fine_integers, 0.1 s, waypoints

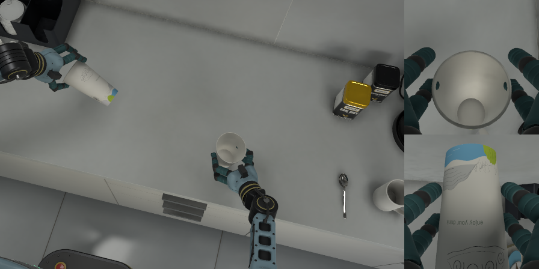R 537 -414 87, 72 51 -48, -58 82 0, 57, tips 19 -37 131, 19 36 131, -19 39 131, -19 -39 131. L 644 71 188, 47 -27 -84, 73 -41 54, 70, tips 19 43 131, 19 -43 131, -19 -44 131, -19 44 131. Camera 135 -344 1283, 35 1 -94, 22 -97 7
53739,-41436,8742,-6314,19971,3765,5697,1858,-3668,13119,1857,3649,13086,-1857,3867,13119,-1857,-3851,13126,64436,7122,18835,22656,13211,3839,7047,1856,4339,13131,1857,-4328,13141,-1857,-4416,13118,-1857,4445,13126

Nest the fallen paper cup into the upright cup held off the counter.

53556,-40695,9077,-6807,19858,4004,5815,1858,-3695,13130,1857,3743,13083,-1857,3660,13112,-1857,-3601,13116,63966,5815,21195,23020,11489,4514,7021,1857,4375,13129,1857,-4364,13140,-1857,-3733,13123,-1857,3701,13127
